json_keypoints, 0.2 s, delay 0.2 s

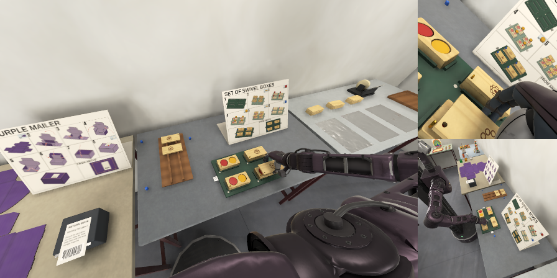R 341 -407 72, 0 0 -100, 100 -1 0, 47, tips 13 7 104, 20 66 105, 5 66 105, -9 36 47, -18 35 43. Base. Camera 123 -30 645, 62 -22 -75, -33 -94 0
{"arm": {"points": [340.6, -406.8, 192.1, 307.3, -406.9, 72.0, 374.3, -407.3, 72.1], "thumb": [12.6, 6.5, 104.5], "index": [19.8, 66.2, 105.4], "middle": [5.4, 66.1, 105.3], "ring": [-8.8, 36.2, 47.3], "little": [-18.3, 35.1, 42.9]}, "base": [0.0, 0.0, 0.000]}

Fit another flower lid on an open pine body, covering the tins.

{"arm": {"points": [344.1, -398.2, 186.7, 318.6, -398.3, 66.6, 370.1, -398.3, 66.7], "thumb": [13.6, 24.7, 102.5], "index": [19.0, 56.3, 104.4], "middle": [5.0, 57.2, 103.5], "ring": [-9.1, 35.6, 47.1], "little": [-18.0, 35.1, 42.8]}}
